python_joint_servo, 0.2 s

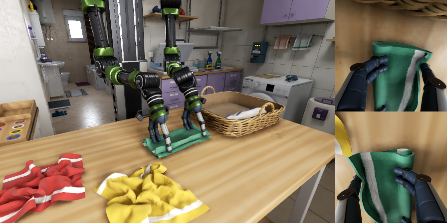R joints -12 7 85 -7 -51 -169, 579 -125 907, 3 0 -100, -100 -6 -3, 72, tips 0 -75 146, 12 14 147, -12 15 147. L joints -23 8 85 -22 -56 -145, 556 59 907, 3 0 -100, 99 10 3, 73, tips 0 75 145, 12 -14 146, -12 -15 146. Torso joints 777. Base. Camera 1112 -398 1263, -80 47 -36, 51 86 0
right.servo_j([-0.213, 0.130, 1.484, -0.127, -0.894, -2.950])
right.gripper.move(0.072)
right.move_thumb(0.000, -0.075, 0.146)
right.move_index(0.012, 0.014, 0.147)
right.move_middle(-0.012, 0.015, 0.147)
left.servo_j([-0.402, 0.136, 1.477, -0.388, -0.985, -2.531])
left.gripper.move(0.073)
left.move_thumb(0.000, 0.075, 0.145)
left.move_index(0.012, -0.014, 0.146)
left.move_middle(-0.012, -0.015, 0.146)
torso.move(0.777)
base.move(0.000, 0.000, 0.000)

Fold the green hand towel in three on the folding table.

right.servo_j([-0.212, 0.139, 1.479, -0.123, -0.909, -2.954])
right.gripper.move(0.073)
right.move_thumb(0.000, -0.074, 0.146)
right.move_index(0.012, 0.016, 0.147)
right.move_middle(-0.012, 0.016, 0.147)
left.servo_j([-0.399, 0.143, 1.473, -0.377, -0.998, -2.541])
left.move_index(0.012, -0.015, 0.146)
left.move_middle(-0.012, -0.016, 0.147)
